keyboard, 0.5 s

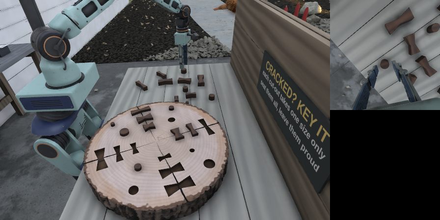R 67 511 1145, 0 100 0, -41 0 -91, 50. Base. Camera 574, -5 59 80, 100 8 0

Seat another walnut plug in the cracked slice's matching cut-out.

> f4 w2
